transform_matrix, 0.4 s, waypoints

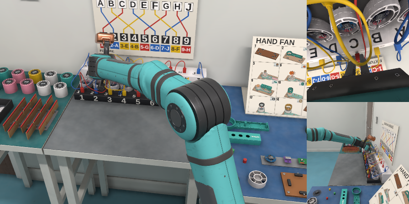R 1030 -67 909, 70 -54 -47, 61 79 0, 13. Base. Camera -111 387 1607, 70 -39 -59, -49 -87 0
matrix: -0.369 0.607 0.704 1.030 0.286 0.795 -0.535 -0.067 -0.884 0.004 -0.467 0.909; gripper: 0.013
base: 0.000 0.000 0.000

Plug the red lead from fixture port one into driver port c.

matrix: -0.377 0.607 0.699 1.029 0.290 0.795 -0.534 -0.067 -0.880 0.002 -0.475 0.892; gripper: 0.000
